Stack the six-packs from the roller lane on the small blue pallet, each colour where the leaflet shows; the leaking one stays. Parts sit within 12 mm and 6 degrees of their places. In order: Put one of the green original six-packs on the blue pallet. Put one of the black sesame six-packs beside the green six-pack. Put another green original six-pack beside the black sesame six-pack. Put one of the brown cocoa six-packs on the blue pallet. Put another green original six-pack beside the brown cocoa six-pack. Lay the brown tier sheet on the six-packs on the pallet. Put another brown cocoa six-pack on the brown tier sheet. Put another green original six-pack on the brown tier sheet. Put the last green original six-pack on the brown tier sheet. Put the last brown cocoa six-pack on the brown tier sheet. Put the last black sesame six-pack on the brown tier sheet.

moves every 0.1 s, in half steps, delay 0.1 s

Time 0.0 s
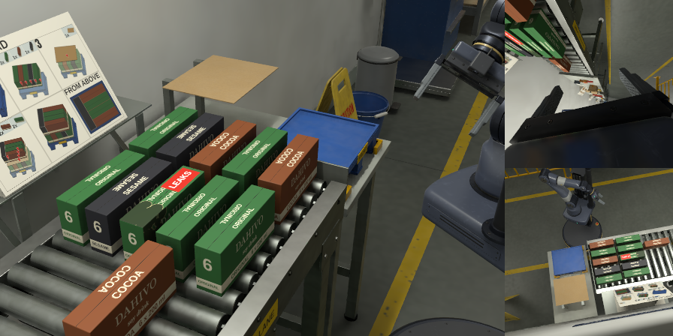C531 R593625501442566453581539455110e693575582

hold
B500504501
B498514505
R497500499 B496528511
B495542516
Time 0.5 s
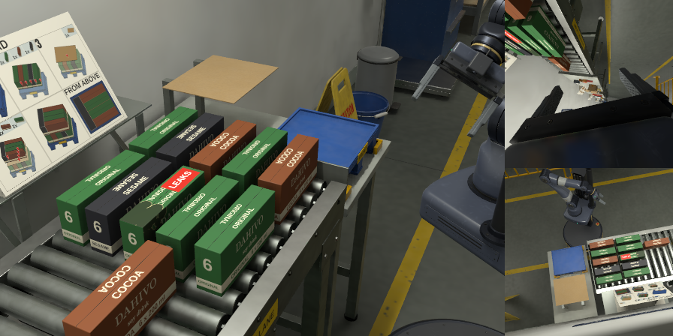C531 R592624500442566452581539456110e691575580

B494551518
B493556520
B492559522
B493557522
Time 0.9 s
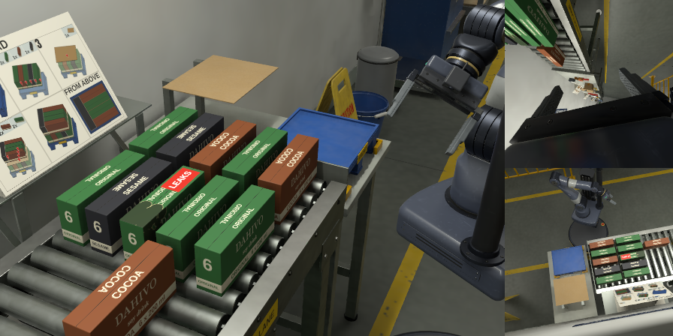C531 R575625480445566449584539461110e672575568

B494552519
B495543516
B496531512
B498518507
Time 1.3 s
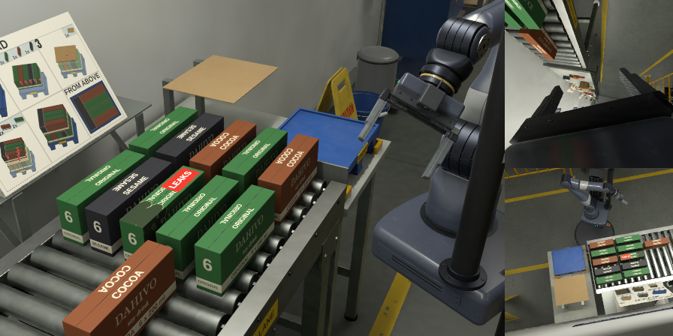C531 R561625461448567446586539466110e652575555

B499508503
B500513504
B500527508
B500542512
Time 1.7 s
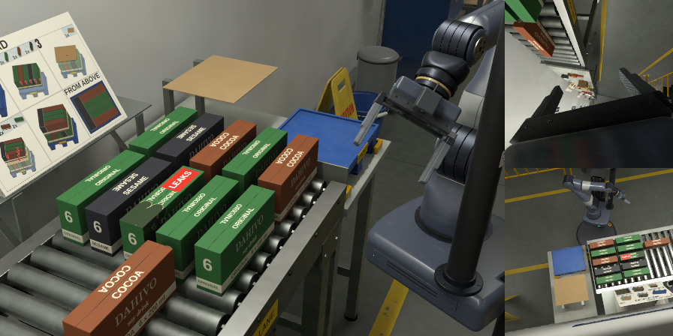C531 R559624457449566445586539467110e647575551

B500552514
B501556516
B501555516
B500549515
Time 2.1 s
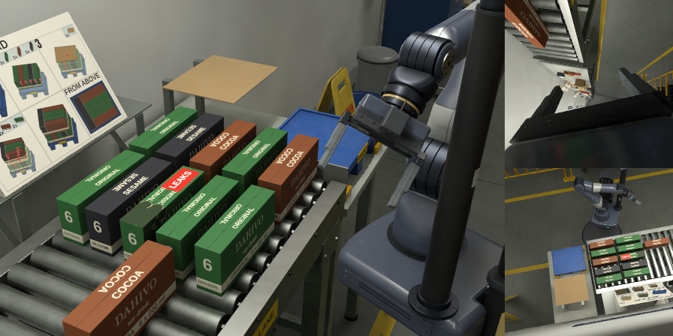C531 R542625439452567443587539471110e628575538

B500539512
B500527508
B500512503
hold
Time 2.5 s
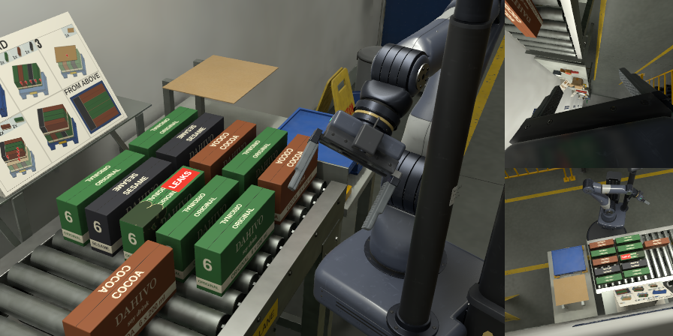C531 R532625426454567442588539474110e613575527

hold
hold
hold
E493501
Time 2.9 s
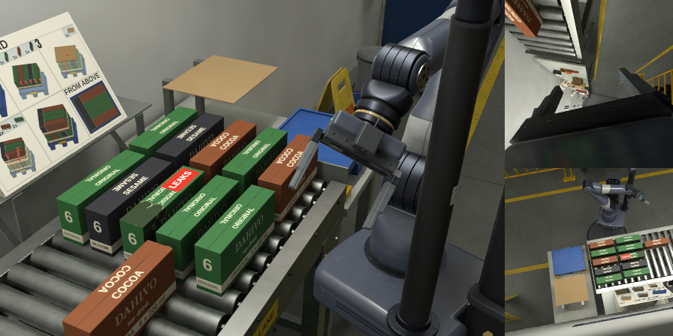C531 R532625427453566442588539474110e612575527

E471503
E439507
E407510
E386513
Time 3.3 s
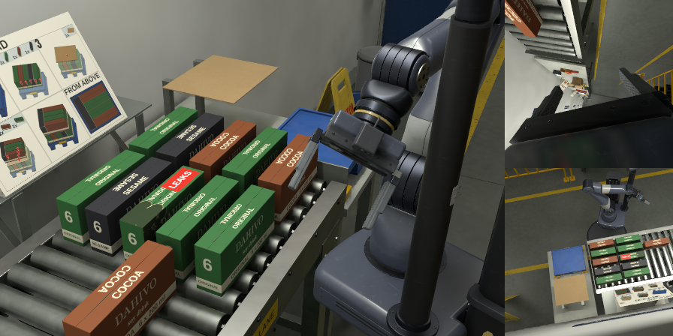C531 R532625427453566442588539474110e612575527

E381514
E394512
E423509
hold
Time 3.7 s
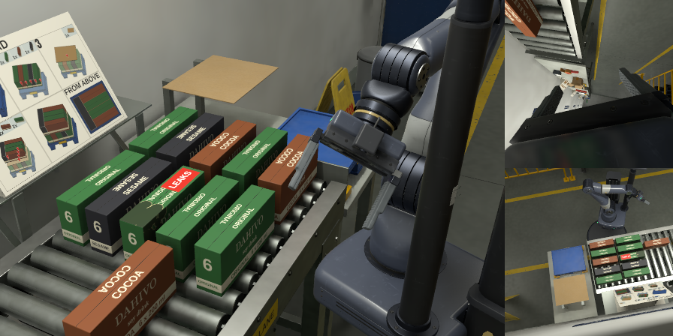C531 R532625427453566442588539474110e612575527

hold
hold
hold
hold
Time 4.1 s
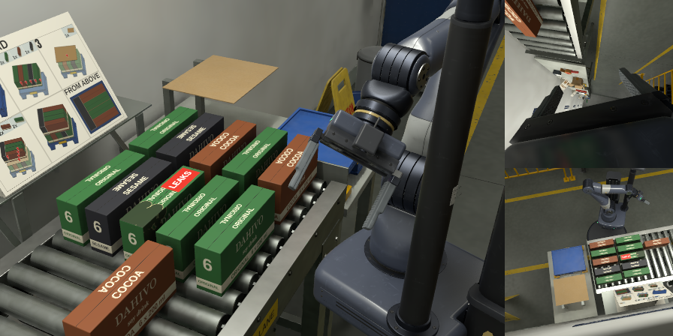C531 R532625427453566442588539474110e612575527

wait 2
R497494512508492505495
R489490524518482509488
R482488536526470514500
R477490547535462520494
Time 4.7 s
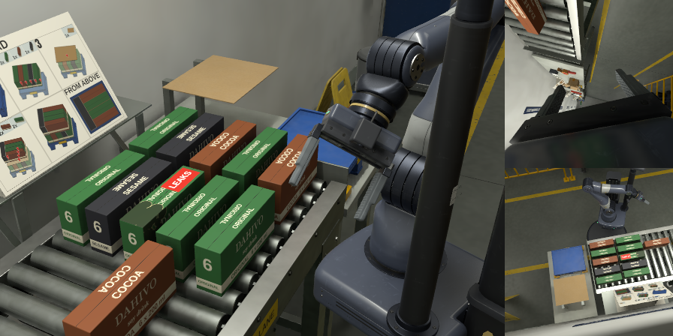C531 R531623430456570443588545486098e615575525

R475494550537458524500
R474500552534456524495
R474508552533456523500
R474514552532454525496
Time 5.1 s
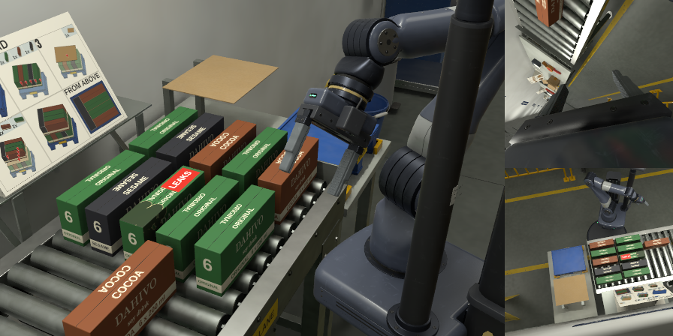C531 R525623441460576449577558527087e623574513

R471518553530452527500
R470522554528452527497
R471528553528452527500
R474532552526452526497
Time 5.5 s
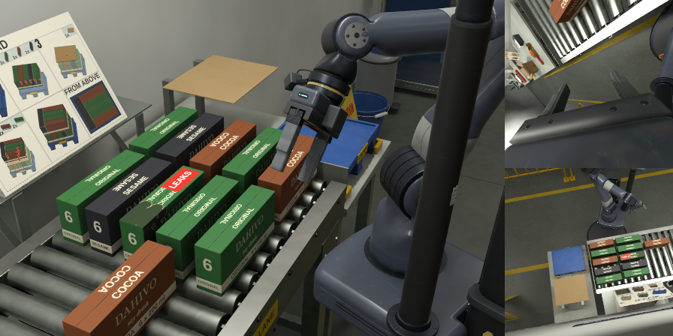C531 R519627453462579452549561563080e624572500

R471534553526450526500
R470536554525450528500
R473540554523450527500
R474544552522450526497
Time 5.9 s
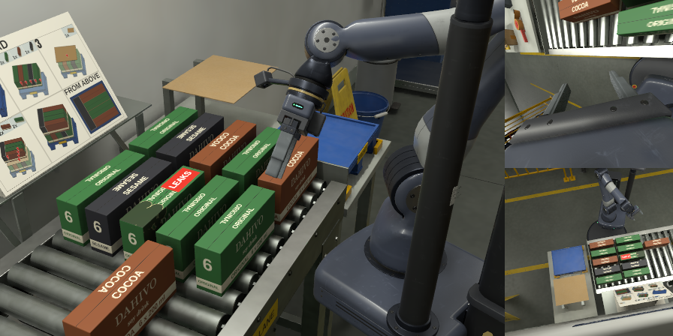C531 R513635464463580453509553584077e618569489

R471548553522448526500
R471548553520448527500
R473550554520448527500
R474552552520448525500
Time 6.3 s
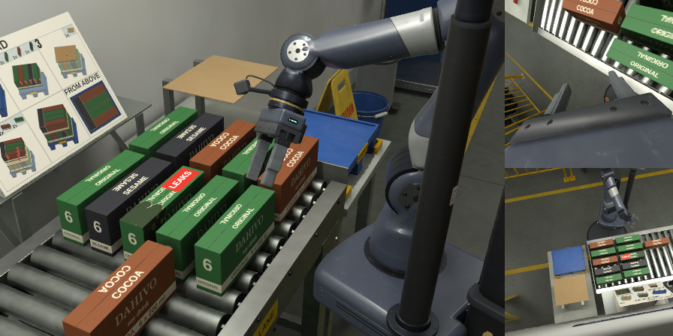C531 R507644474466581452471540587074e603564485

R474552552520448525500
R474554552518448524497
R474558552518446524500
R475556550517448525500
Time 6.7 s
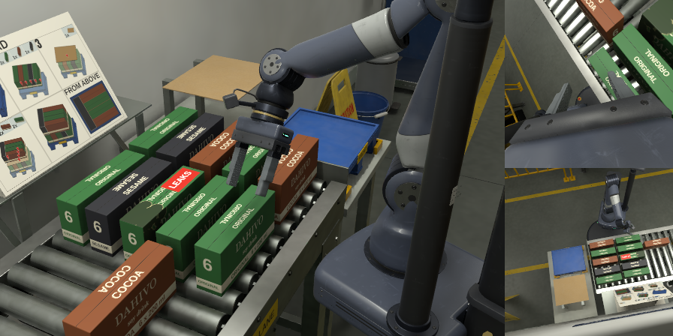C531 R501656486470582450433519572071e585562489

R480546542513458520500
R486532529510472514500
R493518515507484507500
hold
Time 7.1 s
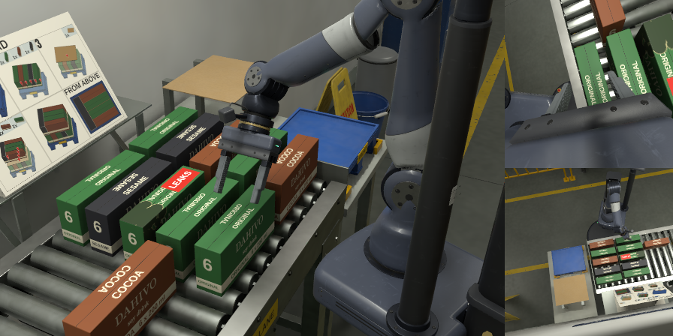C531 R496666495474582450412502548071e570563496

R502498501
hold
hold
R502500501
R501518503
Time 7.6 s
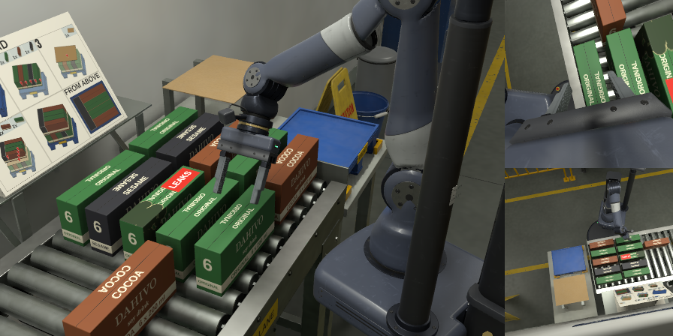C531 R496667495475583450411500546071e569563496

R500550504500502500500
R500572507
R503582507
R504570505
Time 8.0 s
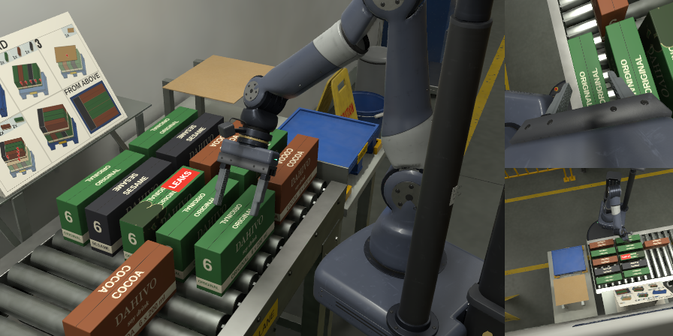C531 R496677496474583450411500546071e562565500

R503548502
R503524502
hold
hold
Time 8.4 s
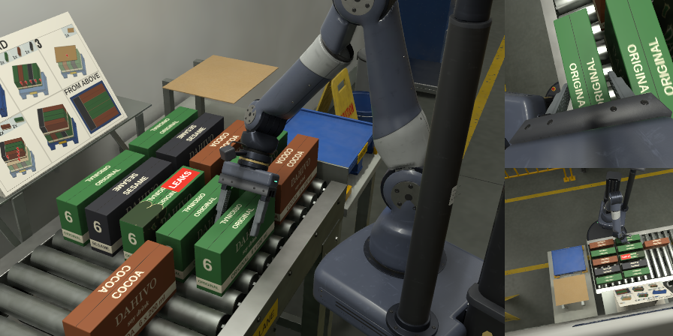C531 R496688497474583450411500546071e553568505

R503498499500500500460
R501500498500500500460
R500500500500500500460
R502498501500500500460
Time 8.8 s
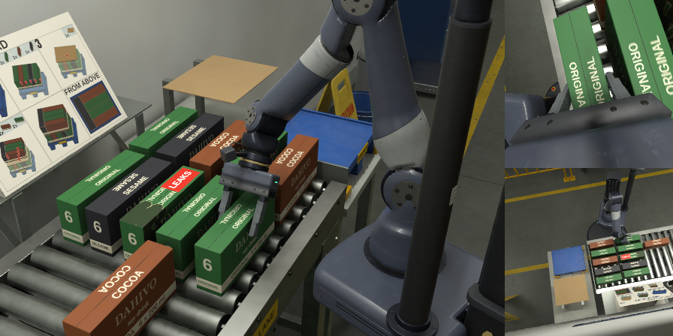C531 R496688497474583451411500547059e553568505

R502492501500500500490
R502458501500500500490
R502416501500500500490
R502392501
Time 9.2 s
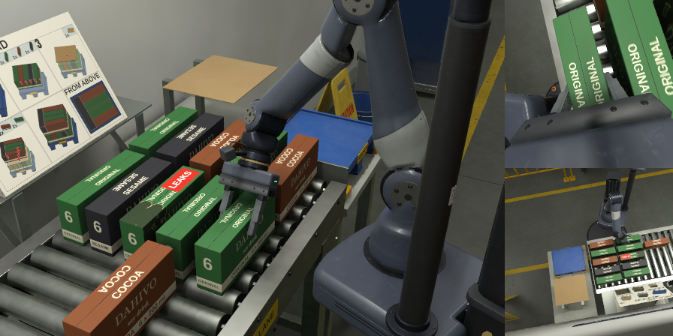C531 R496688497475583451412501547058e555567504

R502384501
R501386503
R501396503
R501434503
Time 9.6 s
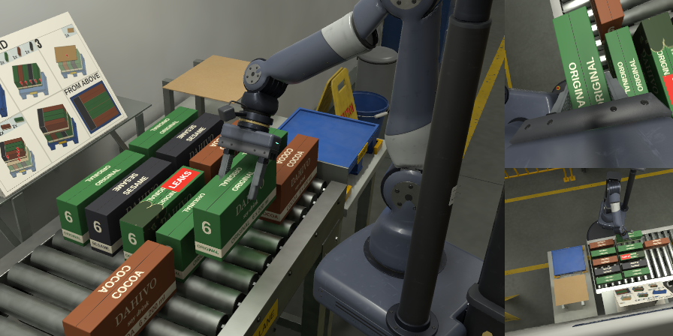C531 R496663497475584451411501546058e571563495

R502472501
hold
hold
hold
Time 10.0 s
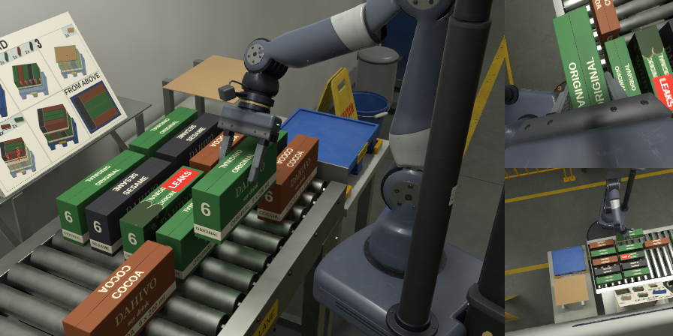C531 R496656497475583451411501547058e576562493

hold
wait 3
R519490545500510500500
R536492589500520500500
R545492607499524502500
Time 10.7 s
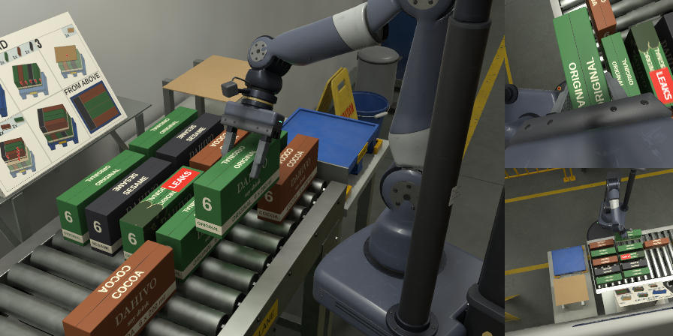C531 R499655503472583452414501551058e576562493

R545494605499524502500
R543494603500524500500
R541496602500524500500
R541496602500524500500
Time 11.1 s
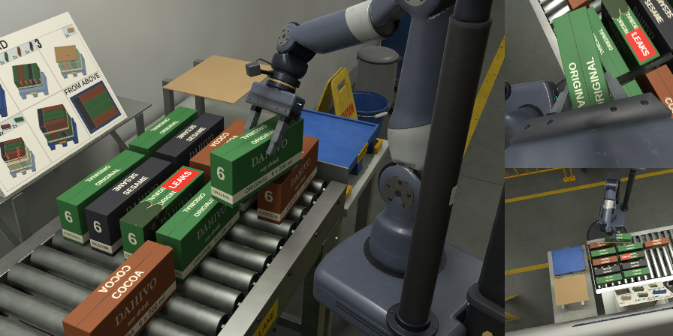C531 R507655523464583457423500564058e577562496

R544494606500524500500
R543494603500522500500
R542494605500524500500
R543494603500524500500
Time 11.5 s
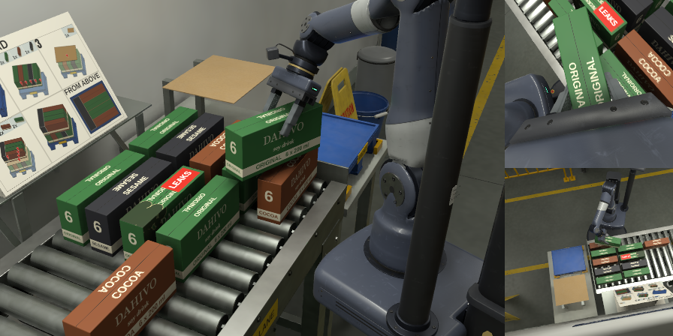C531 R517656549457583465437501578058e575563503

R543494603500524500500
R544494602500524500500
R543492603500524500500
R543492603500522500500
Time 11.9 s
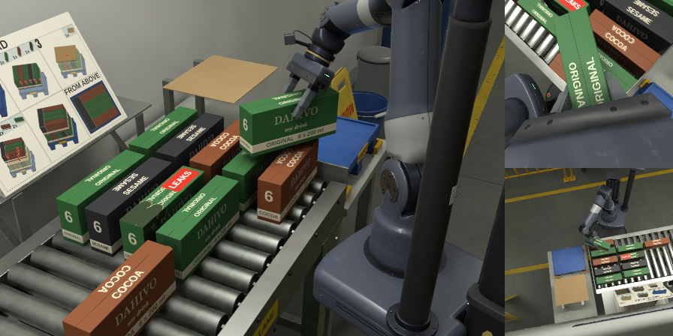C531 R526656572451583473453501588058e575565514

R543494603502522501500
R545494605502524501500
R544492602500524500500
R544492602500524500500
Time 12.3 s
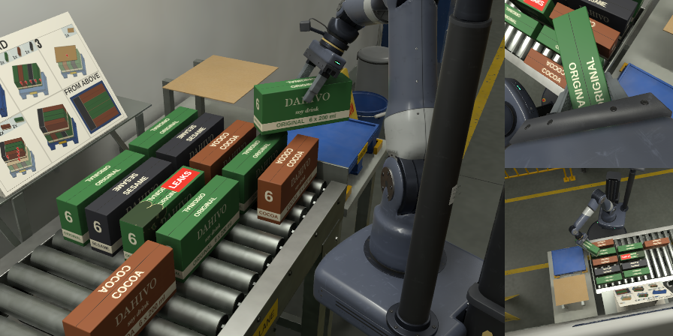C531 R535656595447583482469501595058e577570527

R544492602500524500500
R544492602502524501500
R543492603502524501500
R544492602502524501500
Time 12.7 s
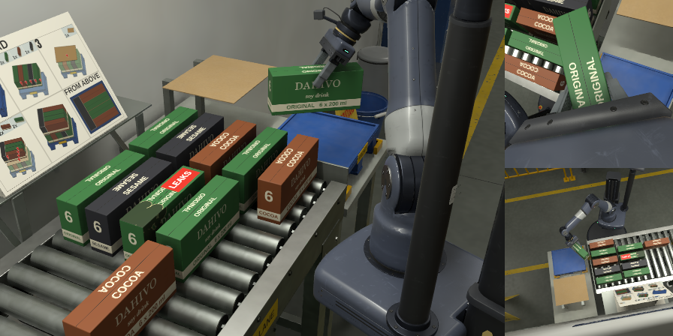C531 R545656617445583492486501599058e580577540

R545492605502524501500
R544492602502524501500
R543496599502524501500
R543506599502526501500
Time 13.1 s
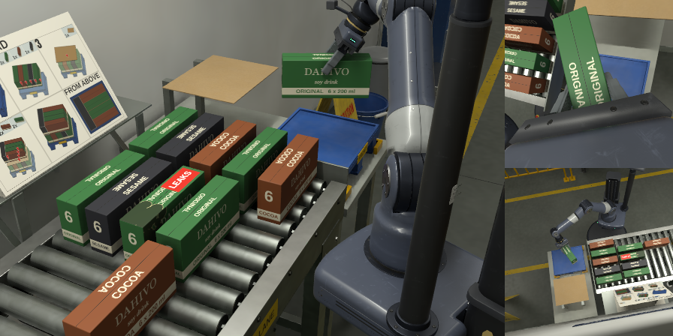C531 R554656640445583502504501600058e584588554

R540520597502528501500
R537536588502528501500
R533550578502528501500
R526562564501528503500
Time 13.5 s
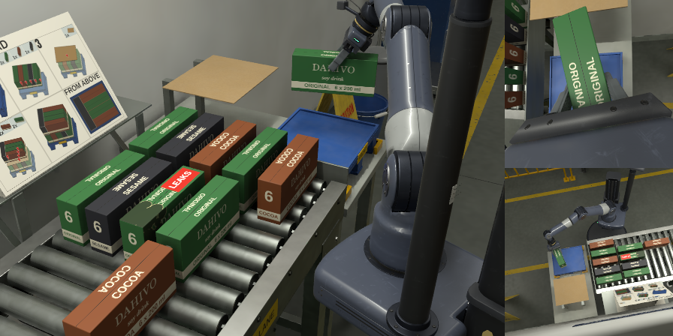C531 R562662659446583512522501598058e588605567

R518570550501526503500
R515580536502524501500
R513576525500520500500
R507544512500512500500
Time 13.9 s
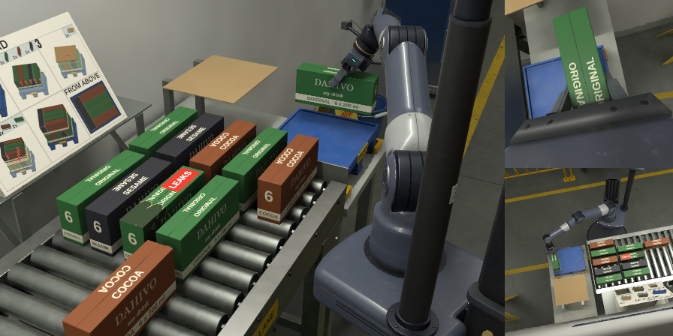C531 R566683672449583523543501590058e590618574

hold
hold
hold
hold
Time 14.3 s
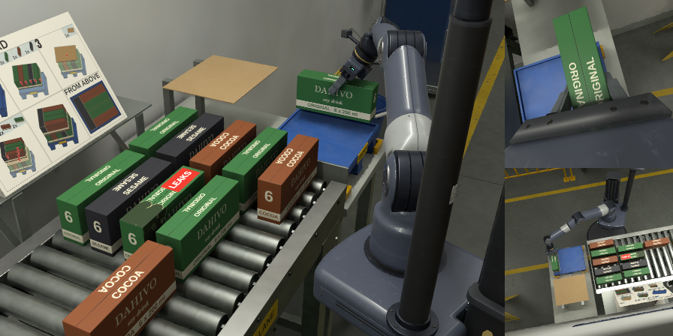C531 R567687673450583525546501589058e590621575

hold
R500490496502502501500
R499488494
hold
R500488496
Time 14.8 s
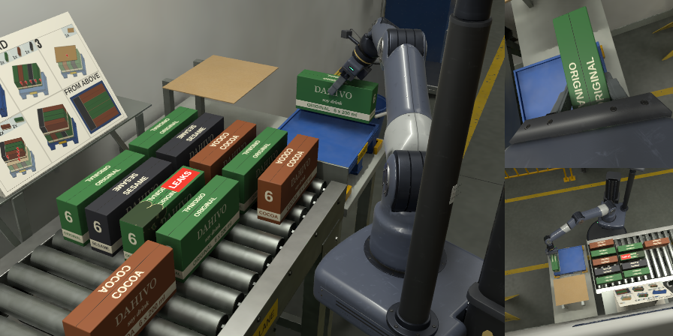C531 R566687673450583525546501589058e589620575

hold
hold
R501504498
R500520500502500501500
R500526500
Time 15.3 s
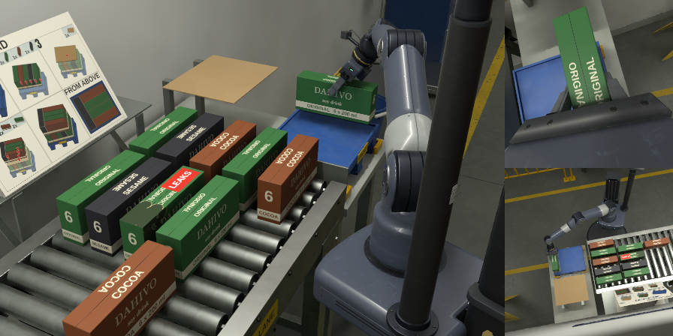C531 R566688673450583526546500589058e589621575

R501522498
R502524497
R502522497
R502510497
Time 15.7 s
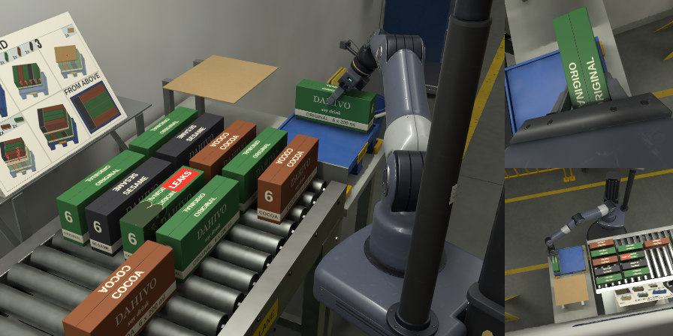C531 R566696673450583526546500589058e589624576

R500498496
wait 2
R499504497500500500510
R499504497500500500505
hold
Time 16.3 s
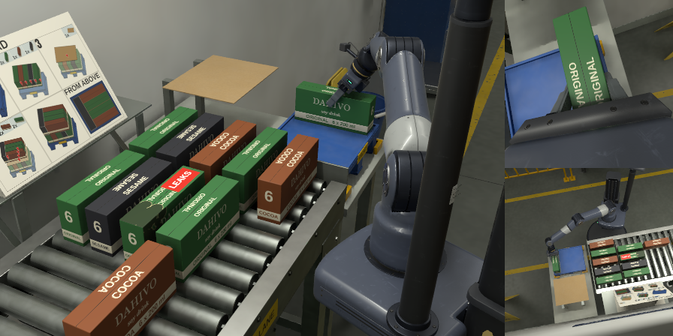C531 R566697673450583526546500589060e589626577

hold
hold
hold
hold
R501472498
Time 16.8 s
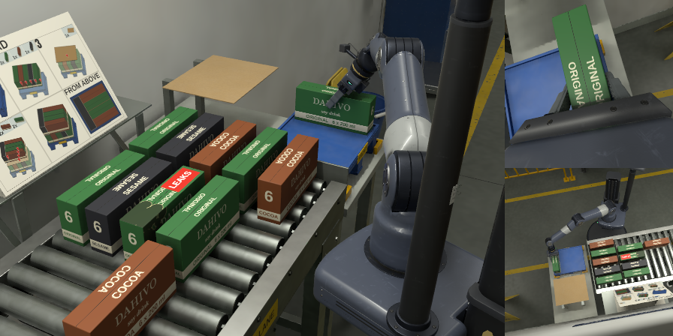C531 R566698673450583526546500589063e589626577

R501446498
R502434497
R499432494
R489424488498506499500
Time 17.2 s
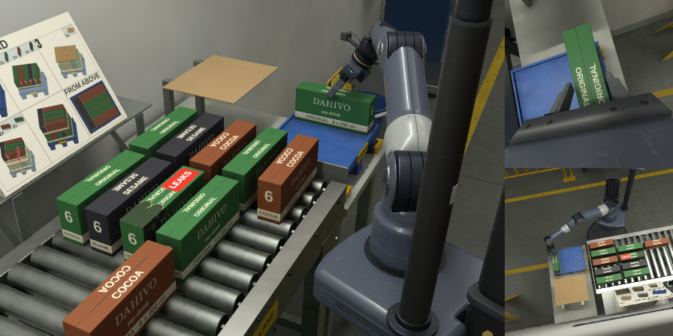C531 R566689673450583526546500589063e589622575

R472424477497512498500
R450434459496520495500
R433452441493528493500
R425460431491534492500
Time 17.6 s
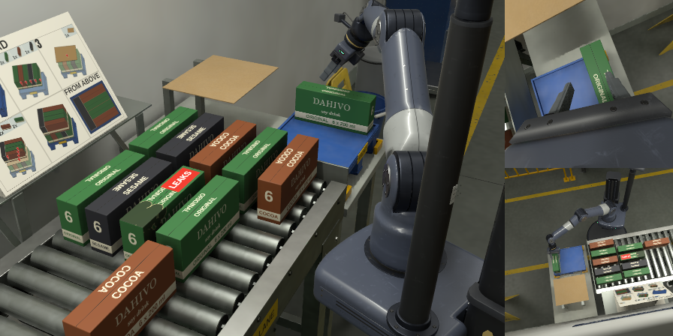C531 R560674669454584528554501584063e585607569

R425464431493534493500
R424466430493534493500
R424468430493534493500
R423472432493534493500
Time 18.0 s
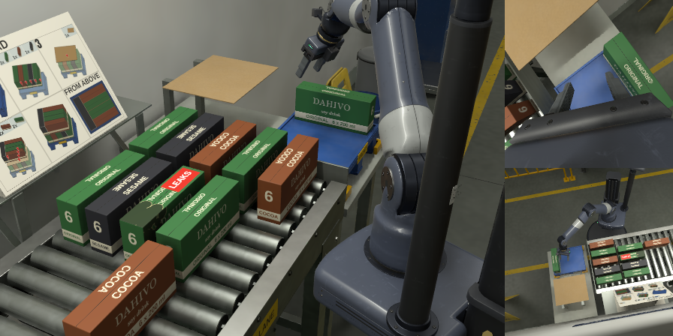C531 R544666654467588534574502567063e574589554

R424476433494534494500
R421482430498536496500
R423486432499536497500
R421492430501536498500
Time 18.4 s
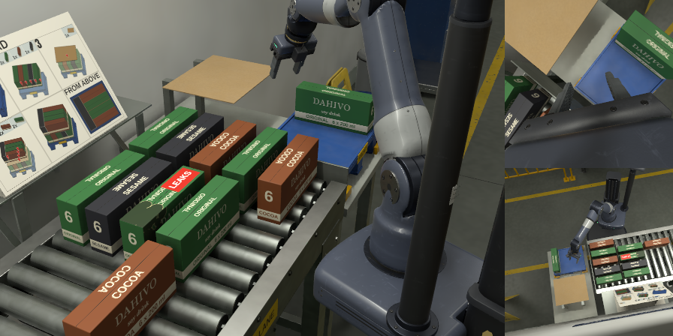C531 R524661637482591538591500542063e565580542

R423496432503536499500
R421498430506536499500
R421502430506538499503
R423504432507538500500
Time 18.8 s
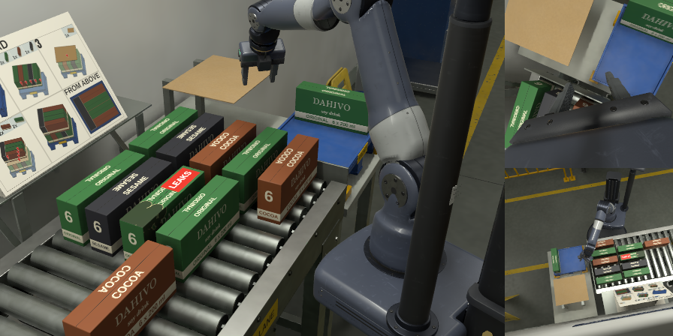C531 R506660622495590544599498516063e555577532

R423506432507536500500
R421510430509536501500
R424512433509536501500
R424512430509536501500
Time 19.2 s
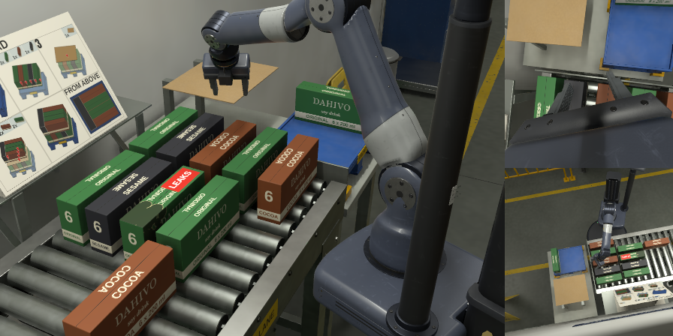C531 R488662607508587549599498488066e544579526

R423514432512536500500
R423516432512536500500
R429514436512532500500
R459508460507520500500
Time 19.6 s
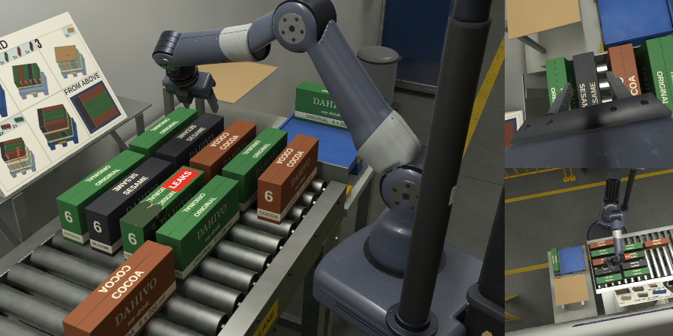C531 R473665594521583552593499464066e529587522

R490502486502506501500
hold
hold
hold
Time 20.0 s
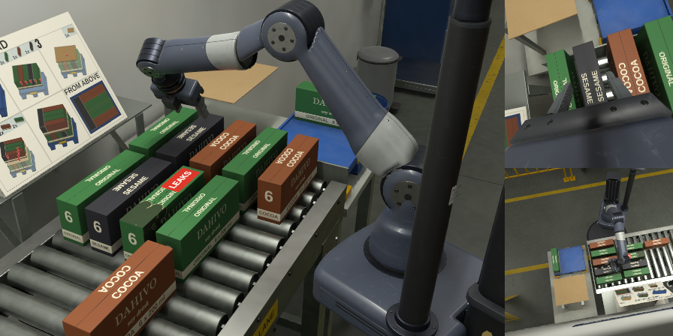C531 R467667589525581552590500456066e524590521

hold
R505500503
R507500504
hold
hold
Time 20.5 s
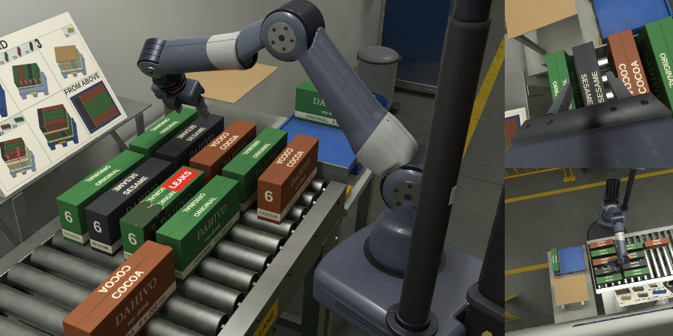C531 R468667589525581552590500456066e524590521

R500532500
R499566502500502500500
R499582502
R501578498
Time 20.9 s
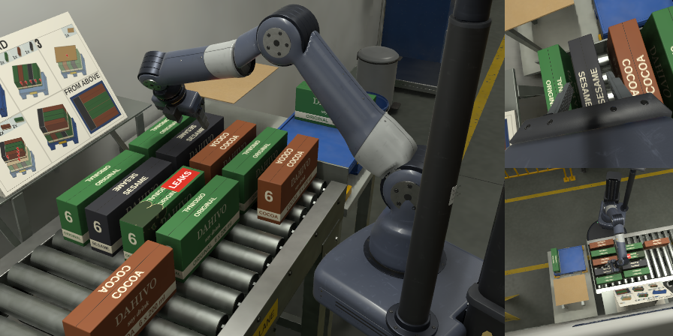C531 R467677590526581552590500456066e522593522

R502558497
R503534499
R503514499
hold
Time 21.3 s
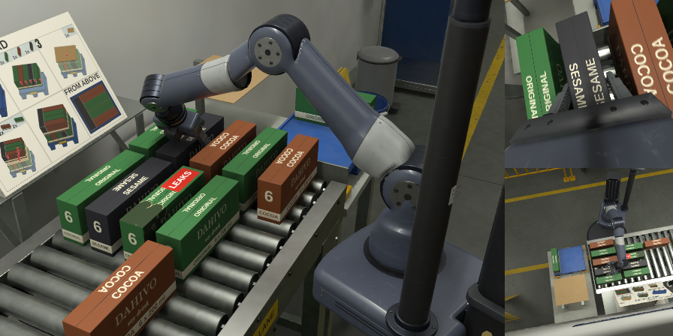C531 R467688589526581552590500456066e518598524

hold
R503498499500500500460
R503498499500500500460
R503498499500500500460
R503498499500500500490
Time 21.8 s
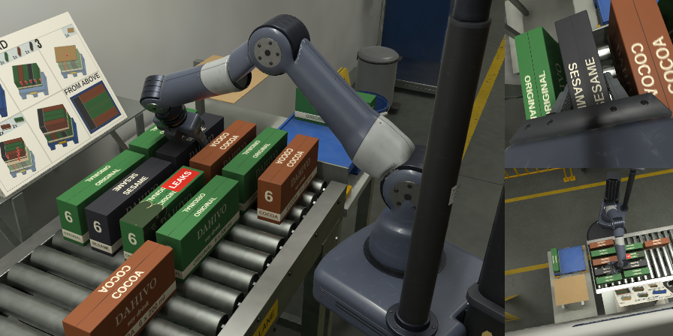C531 R467688589526581552590500456058e518599524

R503492499500500500490
R503456499500500500490
R503414499
R502386501
